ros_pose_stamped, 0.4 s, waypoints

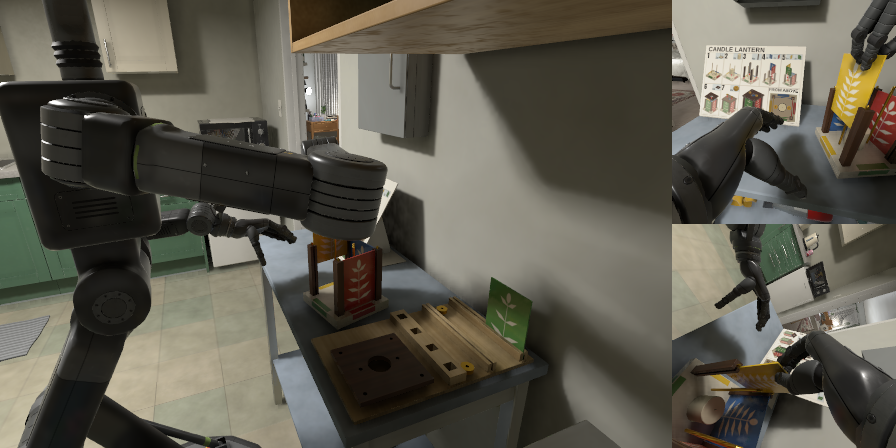R 424 26 241, 42 16 -89, -16 98 11, 0, tips 15 41 125, 24 53 126, 6 55 125, -10 43 56, -22 42 51. L 339 155 111, 46 -52 -71, -88 -39 -28, 96, tips 15 12 123, 21 -106 124, 4 -106 125, -13 -107 122, -28 -104 102. Base. Camera 94 -794 540, 38 86 -35, 91 -42 -2
right_pose: {position: {x: 0.4242, y: 0.0258, z: 0.2410}, orientation: {x: -0.066, y: 0.971, z: 0.070, w: 0.221}}
right_gripper: {position: 0.0000}
right_thumb: {thumb_x: 0.0149, thumb_y: 0.0410, thumb_z: 0.1246}
right_index: {index_x: 0.0243, index_y: 0.0531, index_z: 0.1257}
right_middle: {middle_x: 0.0057, middle_y: 0.0546, middle_z: 0.1252}
right_ring: {ring_x: -0.0100, ring_y: 0.0432, ring_z: 0.0561}
right_little: {little_x: -0.0220, little_y: 0.0417, little_z: 0.0508}
left_pose: {position: {x: 0.3394, y: 0.1550, z: 0.1108}, orientation: {x: 0.747, y: -0.547, z: 0.370, w: 0.080}}
left_gripper: {position: 0.0960}
left_thumb: {thumb_x: 0.0150, thumb_y: 0.0120, thumb_z: 0.1231}
left_index: {index_x: 0.0211, index_y: -0.1057, index_z: 0.1242}
left_middle: {middle_x: 0.0040, middle_y: -0.1062, middle_z: 0.1253}
left_ring: {ring_x: -0.0126, ring_y: -0.1069, ring_z: 0.1215}
left_little: {little_x: -0.0281, little_y: -0.1044, little_z: 0.1022}
base: {forward: 0.0000, left: 0.0000, turn_left: 0.000}

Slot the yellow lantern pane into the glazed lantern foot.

right_pose: {position: {x: 0.4248, y: 0.0257, z: 0.2118}, orientation: {x: -0.062, y: 0.969, z: 0.072, w: 0.227}}
right_thumb: {thumb_x: 0.0180, thumb_y: 0.0590, thumb_z: 0.1176}
right_index: {index_x: 0.0219, index_y: 0.0438, index_z: 0.1220}
right_middle: {middle_x: 0.0051, middle_y: 0.0466, middle_z: 0.1212}
right_ring: {ring_x: -0.0101, ring_y: 0.0430, ring_z: 0.0559}
right_little: {little_x: -0.0217, little_y: 0.0417, little_z: 0.0507}
left_pose: {position: {x: 0.3394, y: 0.1549, z: 0.1108}, orientation: {x: 0.747, y: -0.547, z: 0.370, w: 0.080}}
base: {forward: 0.0001, left: 0.0002, turn_left: 0.000}
